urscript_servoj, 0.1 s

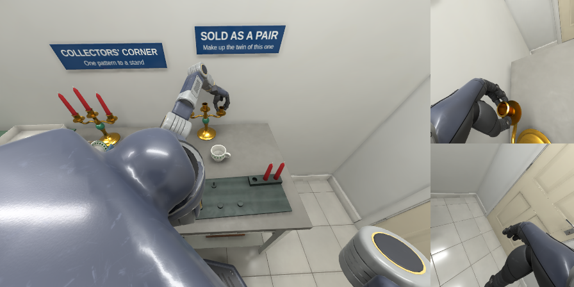R joints -26 72 86 123 -39 -103 -86, 398 -339 193, 0 0 -100, 100 0 0, 96, tips 15 -12 123, 21 106 124, 4 106 125, -13 107 122, -28 104 102. L joints 65 73 -36 34 63 -77 -51, 519 644 186, 0 0 -100, -99 10 0, 26, tips 14 -26 124, 25 -68 125, 5 -67 125, -10 -43 56, -22 -42 51. Torso joints 622. Base. Head 55 46. Camera 80 68 664, 39 57 -72, 82 -57 0
servoj([-0.4556, 1.2620, 1.5050, 2.1513, -0.6803, -1.8016, -1.5058]) # right
rq_move(0) # right
set_thumb([0.015, -0.012, 0.123]) # right
set_index([0.021, 0.106, 0.124]) # right
set_middle([0.004, 0.106, 0.125]) # right
set_ring([-0.013, 0.107, 0.122]) # right
set_little([-0.028, 0.104, 0.102]) # right
servoj([1.1264, 1.2803, -0.6272, 0.5919, 1.1044, -1.3497, -0.8948]) # left
rq_move(186) # left
set_thumb([0.014, -0.026, 0.124]) # left
set_index([0.025, -0.068, 0.125]) # left
set_middle([0.005, -0.067, 0.125]) # left
set_ring([-0.010, -0.043, 0.056]) # left
set_little([-0.022, -0.042, 0.051]) # left
set_torso([0.622])
set_base([0.000, 0.000, 0.0000])
set_head([0.9625, 0.8044])

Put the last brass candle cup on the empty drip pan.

servoj([-0.4563, 1.2618, 1.5047, 2.1489, -0.6809, -1.7995, -1.5040]) # right
servoj([1.1307, 1.1584, -0.5544, 0.8329, 0.8276, -1.3089, -0.4882]) # left
rq_move(176) # left
set_thumb([0.015, -0.024, 0.124]) # left
set_index([0.025, -0.070, 0.125]) # left
set_middle([0.005, -0.068, 0.124]) # left
set_ring([-0.011, -0.043, 0.056]) # left
set_little([-0.021, -0.042, 0.051]) # left
set_base([0.000, 0.000, 0.0001])
